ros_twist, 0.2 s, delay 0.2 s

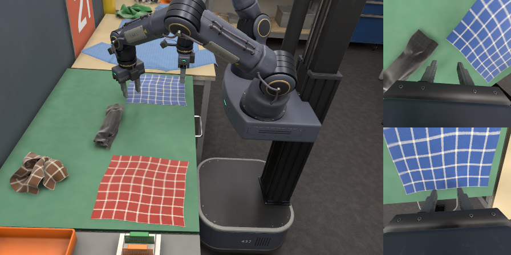R 344 -149 803, 0 0 -100, 0 -100 0, 45. L 540 22 821, -6 -10 -99, -75 -65 11, 45. Base. Camera 367 1029 1443, -6 -79 -61, -100 1 7

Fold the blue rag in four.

right_twist: {linear: {x: 0.000, y: -0.001, z: -0.014}, angular: {x: 0.00, y: 0.00, z: 0.00}}
right_gripper: {position: 0.045}
left_twist: {linear: {x: 0.021, y: -0.130, z: -0.010}, angular: {x: 0.07, y: 0.00, z: 0.66}}
left_gripper: {position: 0.045}
cmd_vel: {linear: {x: 0.000, y: 0.000}, angular: {z: 0.00}}
